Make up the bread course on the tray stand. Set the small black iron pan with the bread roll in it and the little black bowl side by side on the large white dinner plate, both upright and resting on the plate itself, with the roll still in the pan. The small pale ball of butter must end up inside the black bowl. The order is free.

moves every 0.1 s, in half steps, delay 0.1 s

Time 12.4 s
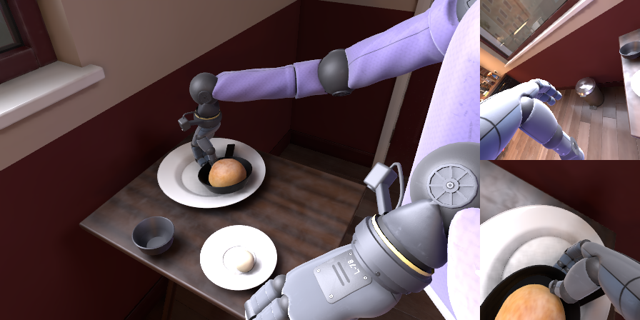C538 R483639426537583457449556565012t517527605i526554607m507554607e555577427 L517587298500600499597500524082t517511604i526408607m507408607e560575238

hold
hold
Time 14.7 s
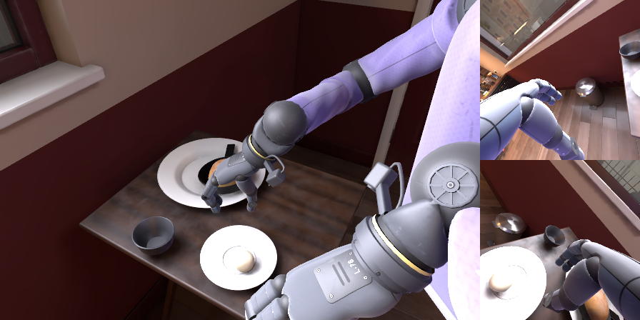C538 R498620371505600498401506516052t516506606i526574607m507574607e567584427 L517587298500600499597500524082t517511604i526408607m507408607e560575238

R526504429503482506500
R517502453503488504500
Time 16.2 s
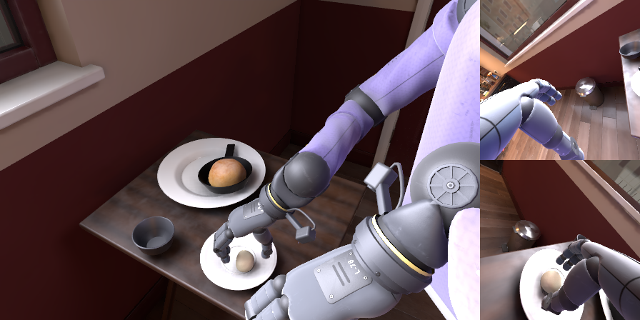C538 R503633355500600501400500502057t516504606i526577607m507577607e569592418 L517587298500600499597500524082t517511604i526408607m507408607e560575238

R502510500
hold
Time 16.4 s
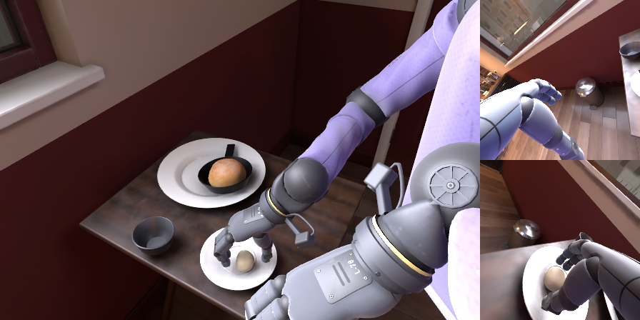C538 R503636355500600501400500502057t516504606i526577607m507577607e570593418 L517587298500600499597500524082t517511604i526408607m507408607e560575238

hold
Rt500504500i500494500m500494500
Rt500510500i500488500m500488500
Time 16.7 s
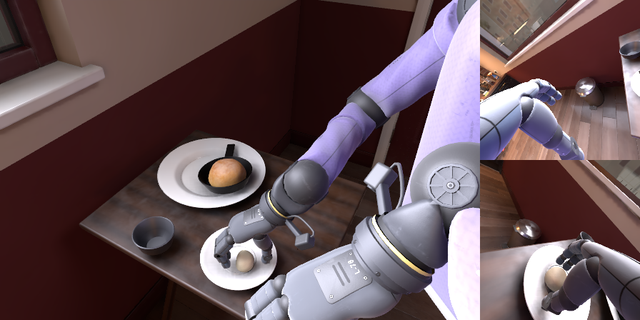C538 R503637355500600500400500502057t516504606i526577607m507577607e570593418 L517587298500600499597500524082t517511604i526408607m507408607e560575238

hold
Rt500509500i500488500m500488500
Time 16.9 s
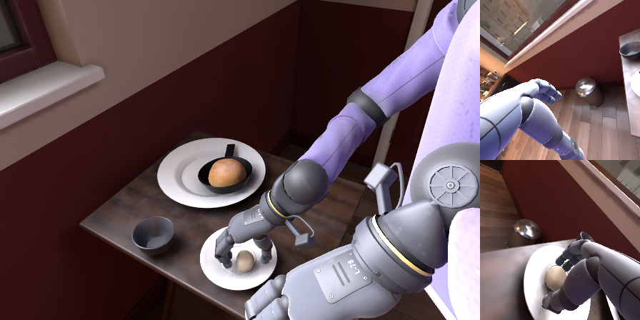C538 R503637355500600501400500502049t516507606i526572607m507572607e570593418 L517587298500600499597500524082t517511604i526408607m507408607e560575238

Rt500509500i500494500m500494500
Rt500509500i500494500m500494500
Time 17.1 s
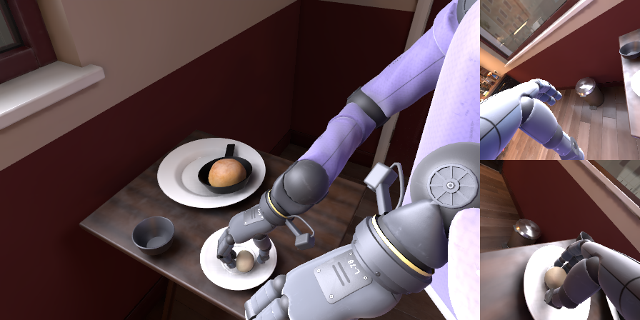C538 R503637355500600501400500502036t516513606i526565607m507565607e570593418 L517587298500600499597500524082t517511604i526408607m507408607e560575238

Rt500501499i500497499m500498499
Rt501504499i500494498m500496499
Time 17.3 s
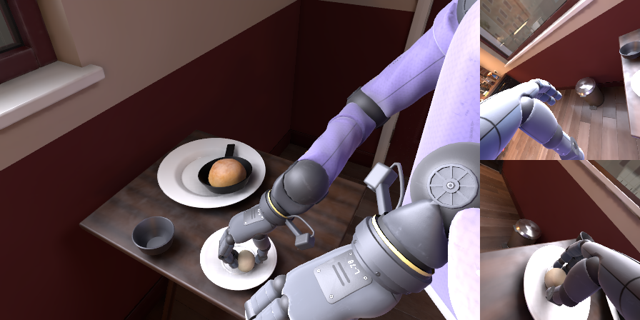C538 R503637355500600501400500502029t516517606i526562607m507562607e570593418 L517587298500600499597500524082t517511604i526408607m507408607e560575238

Rt501508498i500492497m500495498
Rt501510498
Rt501512498i500491498m500495499
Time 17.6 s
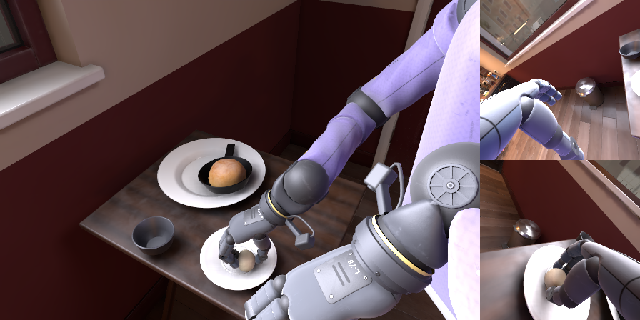C538 R503637355500600501400500502028t516517606i526560606m507560606e570593418 L517587298500600499597500524082t517511604i526408607m507408607e560575238

Rt501511498
hold
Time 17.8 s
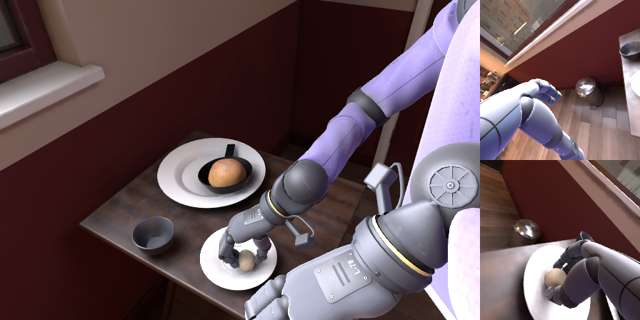C538 R503637355500600501400500502026t516518605i526559606m507559606e570593418 L517587298500600499597500524082t517511604i526408607m507408607e560575238

hold
R502474498e487492506
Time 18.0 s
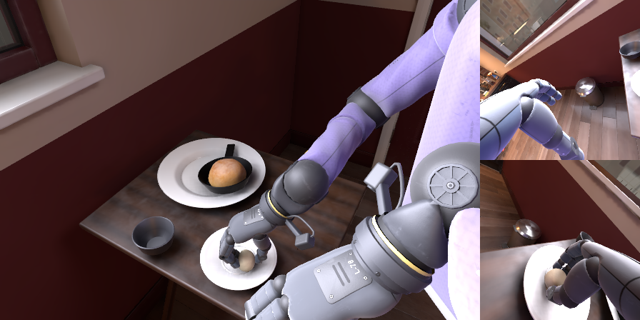C538 R503637355500600501400500502025t516517605i526559606m507559606e570593418 L517587298500600499597500524082t517511604i526408607m507408607e560575238

R496448501500498500500
R471434509500490500500
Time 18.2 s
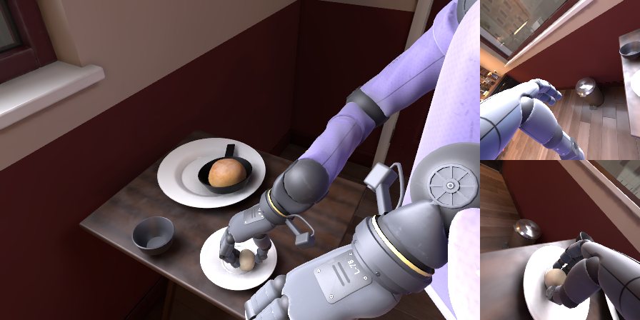C538 R503635355500600500400500502025t516518605i526558607m507558607e569592418 L517587298500600499597500524082t517511604i526408607m507408607e560575238

R446438516500482500500
R423460524500474500500
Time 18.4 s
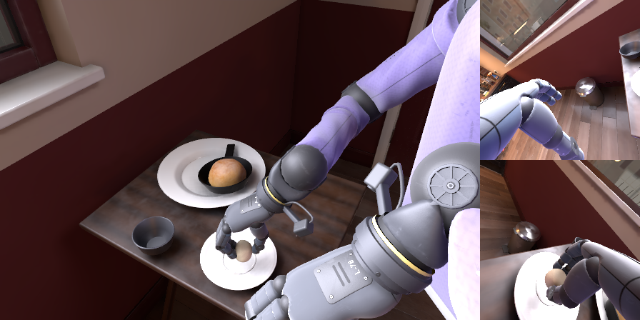C538 R500628356500600500400500499025t516518605i526558607m507558607e566590420 L518587298500600499597500524082t517511604i526408607m507408607e560575238

R405482529500468500500
R398494532500466500500
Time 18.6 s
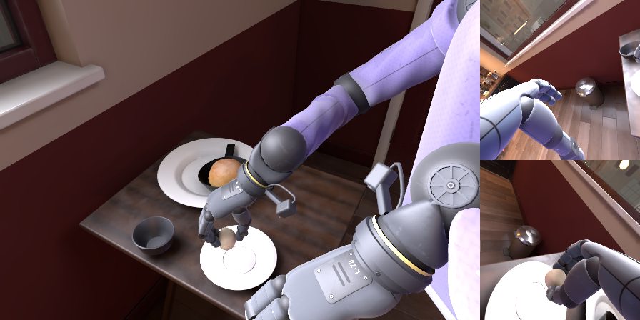C538 R491623359500600501401500489025t516518605i526558607m507558607e561585422 L517587298500600499597500524082t517511604i526408607m507408607e560575238

R400496532498466500500
R404494533498468500500
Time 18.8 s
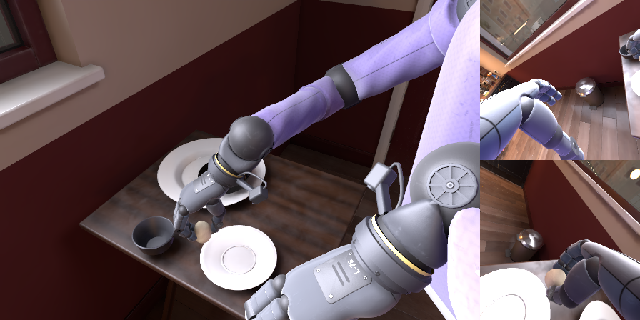C538 R483623361500600501402500479025t516518605i526558607m507558607e555582422 L517587298500600499597500524082t517511604i526408607m507408607e560575238

R410494530500470502500
R430494521500476502500
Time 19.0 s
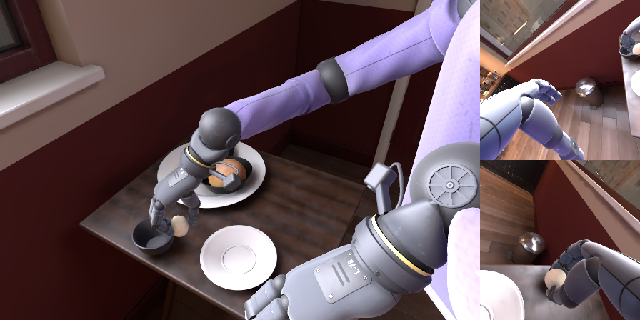C538 R472623365500600500406500467025t516518605i526558607m507558607e550578421 L517587298500600499597500524082t517511604i526408607m507408607e560575238

R453494513500484500500
R479496507500492500500
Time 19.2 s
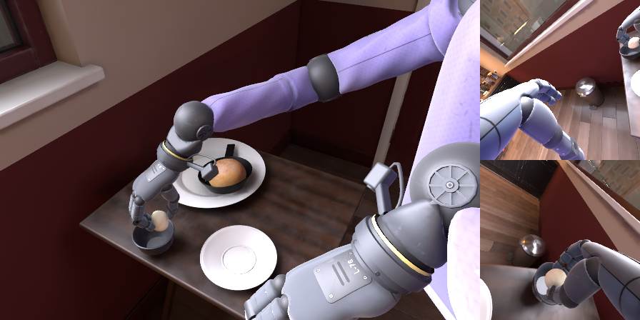C538 R460623369500600500411500455025t516518605i526558607m507558607e545576418 L517587298500600499597500524082t517511604i526408607m507408607e560575238

hold
R504496499500500502500
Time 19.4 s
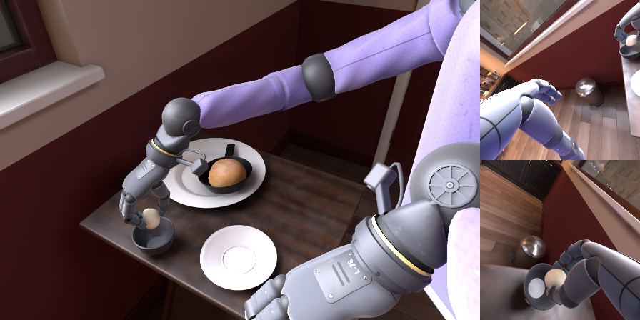C538 R457623370500600500412500452025t516518605i526558607m507558607e543575417 L517587298500600499597500524082t517511604i526408607m507408607e560575238

hold
R502500498
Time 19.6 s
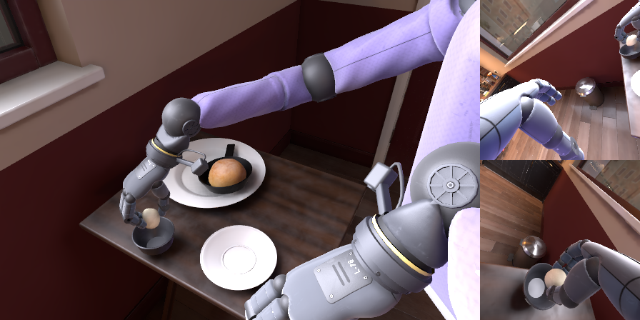C538 R457623370500600500412500452025t516518605i526558607m507558607e543575417 L518587298500600499597500524082t517511604i526408607m507408607e560575238

R501514496
R501528496
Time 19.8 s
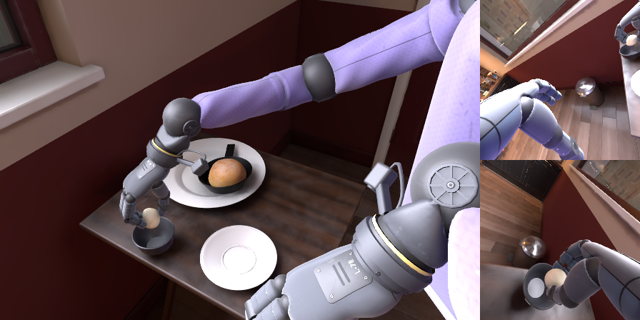C538 R457623370500600500412500452025t516518605i526558607m507558607e543575417 L517587298500600499597500524082t517511604i526408607m507408607e560575238

R501530496
R501526496
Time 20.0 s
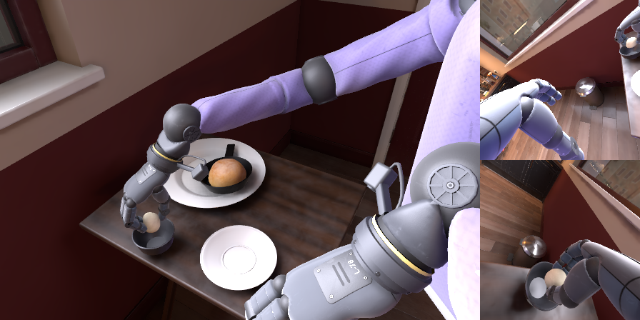C538 R457626369500600500412500452025t516518605i526558607m507558607e543576416 L517587298500600499597500524082t517511604i526408607m507408607e560575238

R502524498
R504522499t501508499i500494498m500497499
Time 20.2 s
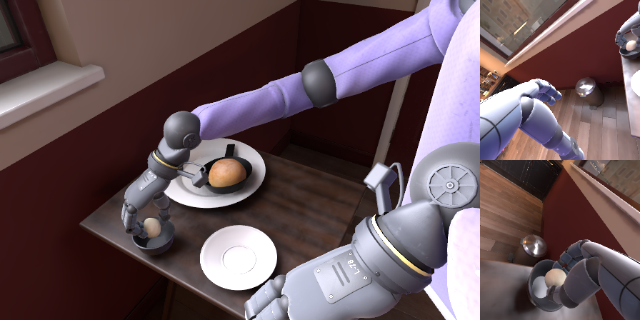C538 R457630369500600500412500452025t516518605i526558607m507558607e543577414 L517587298500600499597500524082t517511604i526408607m507408607e560575238

R504512499t500503500i500498500m500499500
Rt500499500i500501500m500501500
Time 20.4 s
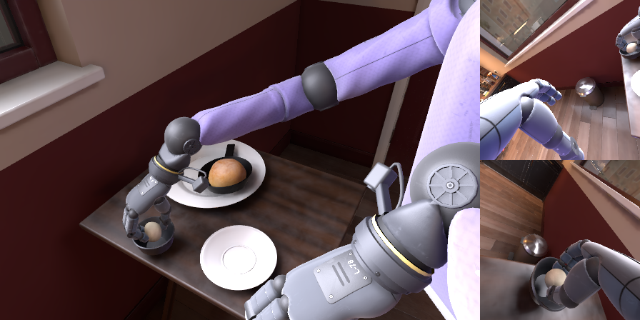C538 R457633369500600500412500452025t516518605i526558607m507558607e543578414 L517587298500600499597500524082t517511604i526408607m507408607e560575238

Rt500497500i500503500m500503500
Rt500496500i500505500m500505500
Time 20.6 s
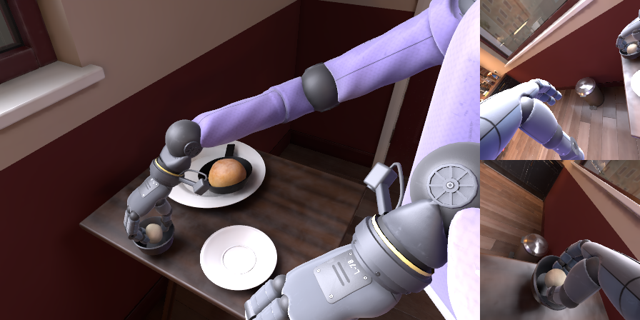C538 R457633369500600500412500452027t516516606i526559607m507559607e543578413 L517587298500600499597500524082t517511604i526408607m507408607e560575238

hold
Rt501500500i500504500m500504500
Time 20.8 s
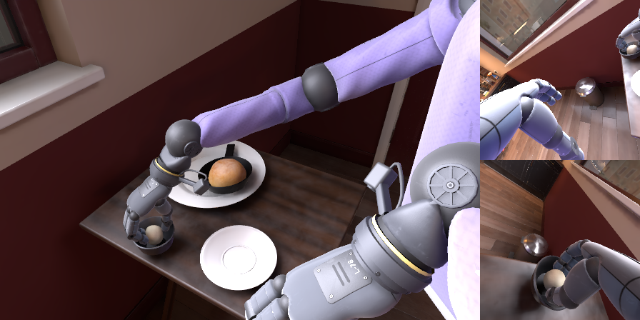C538 R457633369500600500412500452031t516515606i526561607m507561607e543578413 L517587298500600499597500524082t517511604i526408607m507408607e560575238

hold
hold
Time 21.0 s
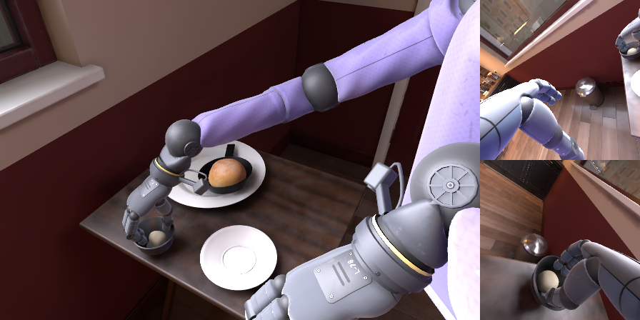C538 R457633369500600500412500452035t516513606i526564607m507564607e543578413 L517587298500600499597500524082t517511604i526408607m507408607e560575238

Rt500501500
hold
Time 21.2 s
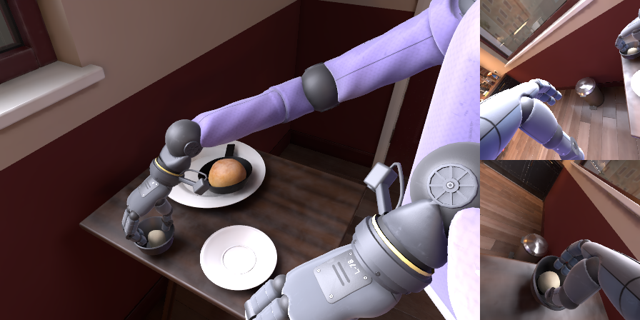C538 R457633369500600500412500452035t517514606i526565607m507565607e543578413 L517587298500600499597500524082t517511604i526408607m507408607e560575238

hold
hold
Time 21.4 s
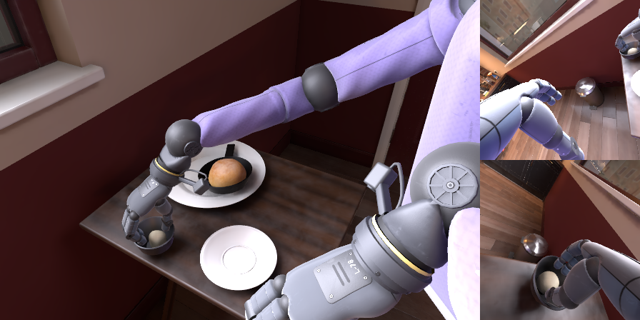C538 R457633369500600500412500452035t517515606i526565607m507565607e543578413 L517587298500600499597500524082t517511604i526408607m507408607e560575238

R504476497
R504458499
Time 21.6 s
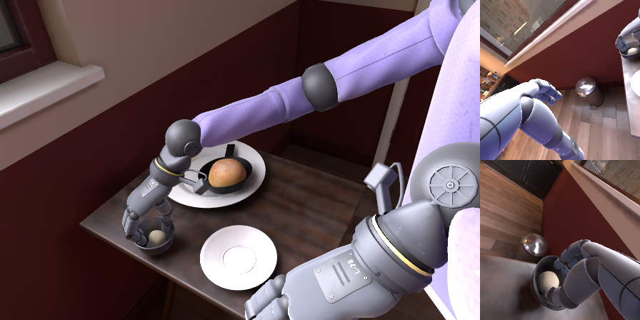C538 R457633369500600500412500452035t517515606i526565607m507565607e543578413 L517587298500600499597500524082t517511604i526408607m507408607e560575238

R504454499
R504460499
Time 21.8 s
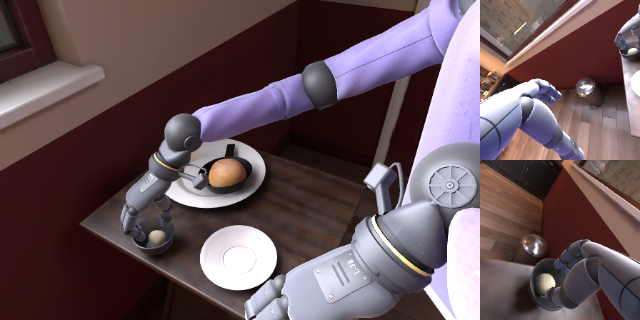C538 R457629369500600500412500452035t517515606i526565607m507565607e543577415 L517587298500600499597500524082t517511604i526408607m507408607e560575238

R502476500
R502490498
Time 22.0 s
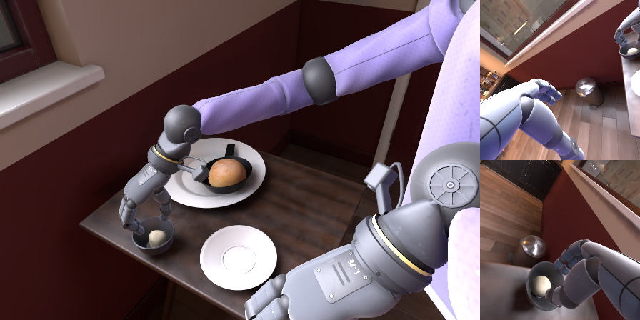C538 R457625369500600500412500452035t517515606i526565607m507565607e543576416 L517587298500600499597500524082t517511604i526408607m507408607e560575238

hold
hold
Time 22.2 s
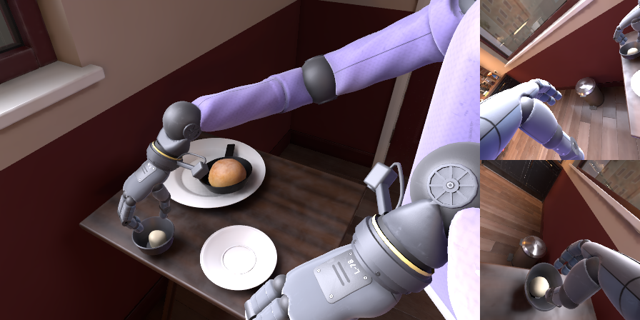C538 R457624369500600500412500452035t517515606i526565607m507565607e543576416 L517587298500600499597500524082t517511604i526408607m507408607e560575238

hold
Rt500493501i500508500m500508500
Rt500478499i500524497m500519498
Rt499466493i500538491m500536492
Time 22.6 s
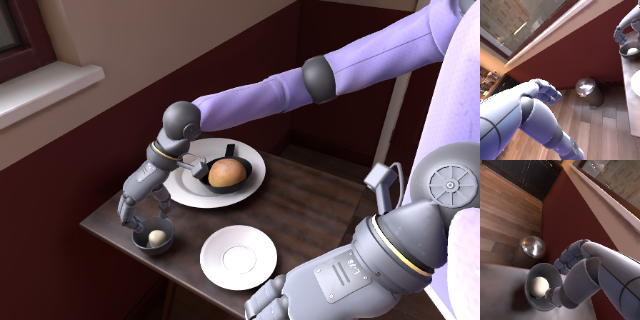C538 R457624369500600500412500452038t517514606i526567607m507567607e543576416 L517587298500600499597500524082t517511604i526408607m507408607e560575238

Rt500464486i500537487m500535488
Rt500475486i500525489m500528487
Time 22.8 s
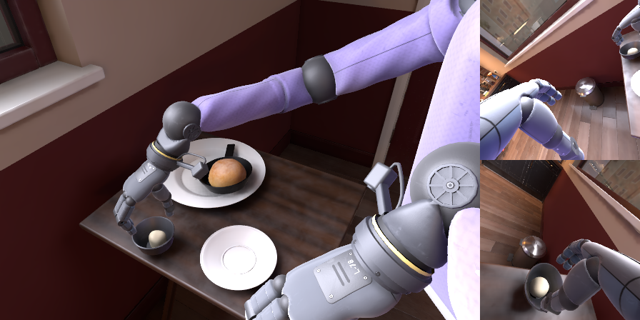C538 R457624369500600500412500452073t516496605i526585605m507585605e543576416 L517587298500600499597500524082t517511604i526408607m507408607e560575238

Rt500486490i500515492m500514492
Rt501494495i500507496m500507496
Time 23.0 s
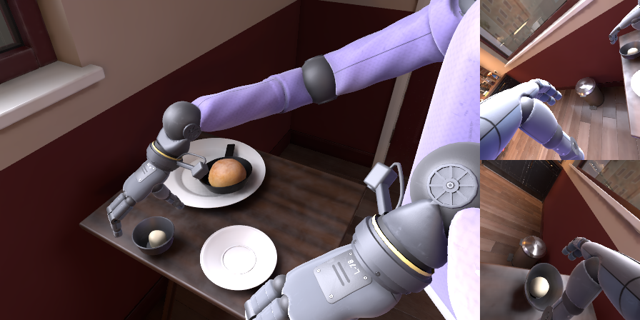C538 R457624369500600500412500452083t517476596i526606596m507606596e543576416 L517587298500600499597500524082t517511604i526408607m507408607e560575238

Rt501497497i500503498m500503498
R504500499t500501501i500493505m500493505
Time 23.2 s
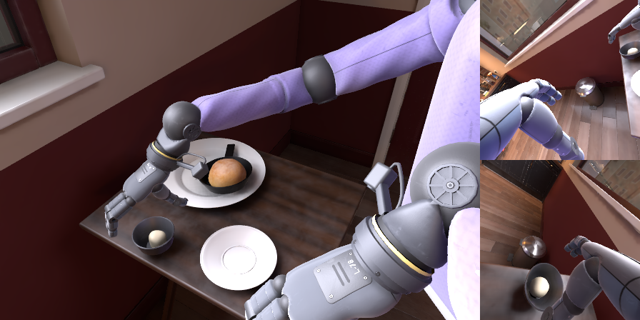C538 R457624369500600500412500452083t517471592i526612593m507612593e543576416 L517587298500600499597500524082t517511604i526408607m507408607e560575238

R502516498t500509507i500487509m500487509
R502534498t500511509
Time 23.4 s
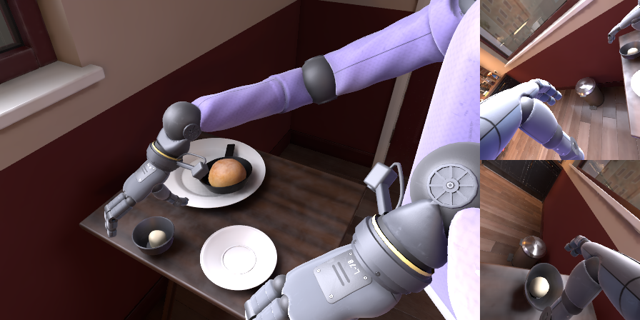C538 R457624369500600500412500452083t517470591i526612593m507612593e543576416 L517587298500600499597500524082t517511604i526408607m507408607e560575238

R502540498t500506505i500500499m500501499
R502540500t500502501i500499500m500501499
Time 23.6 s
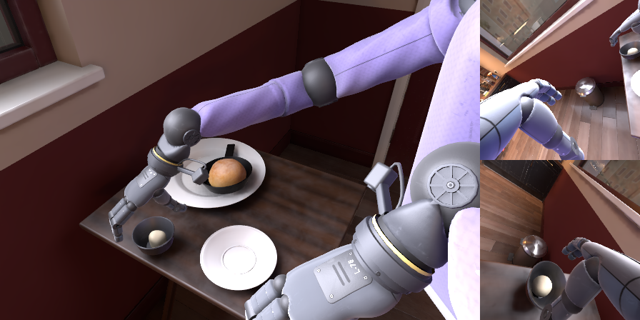C538 R457628369500600500412500452083t517476597i526602600m507602600e543577415 L517587298500600499597500524082t517511604i526408607m507408607e560575238

R504536499t500498498i500498502m500498502
R504530499t500500499i500496503m500496503
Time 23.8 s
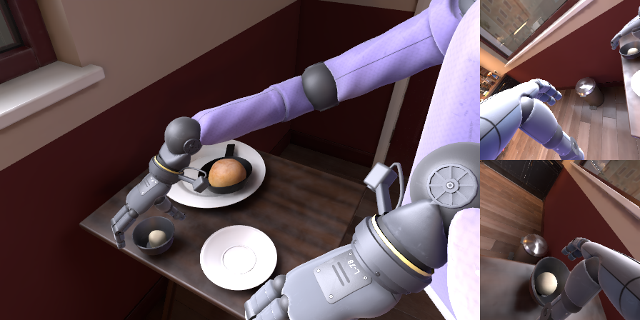C538 R457633369500600500412500452083t517479599i526604598m507604598e543578413 L517587298500600499597500524082t517511604i526408607m507408607e560575238

R502514500t500502501
R502502498
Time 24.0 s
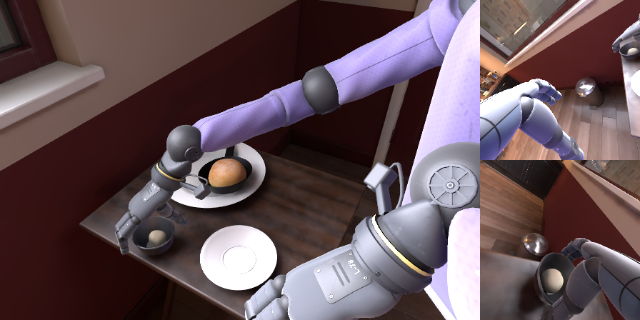C538 R457637369500600500412500452083t517478598i526601601m507601601e543580412 L517587298500600499597500524082t517511604i526408607m507408607e560575238

Rt500506503i500495502m500498501
Rt500504503i500494504m500494504
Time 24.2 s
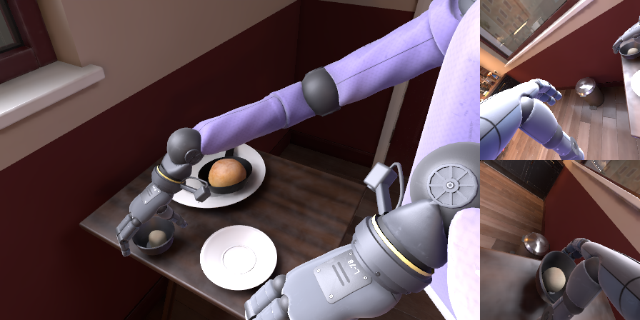C538 R457638369500600500412500452083t517480599i526600601m507600601e543580412 L517587298500600499597500524082t517511604i526408607m507408607e560575238

Rt500509505i500489505m500489505
Rt500508505i500489504m500489504
